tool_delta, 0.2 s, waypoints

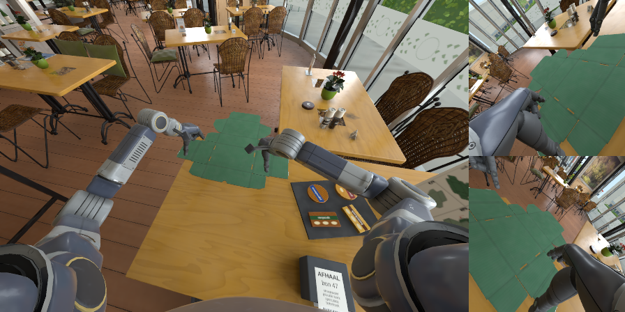R 123 525 404, 0 100 0, -11 0 99, 96, tips 15 -12 123, 21 106 124, 4 106 126, -13 107 122, -27 102 103. L -177 522 476, 0 100 0, -55 0 -83, 71, tips 15 12 123, 15 -104 124, 6 -44 78, -10 -40 70, -21 -39 62. Base. Head -3 52. Camera 656, 0 78 62, 100 0 0

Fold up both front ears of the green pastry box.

R500500500t500500500i500500500m500498500l500502499 L500500500t500500500i501498500m500500496r500499497l500500498 B500500500 E500500
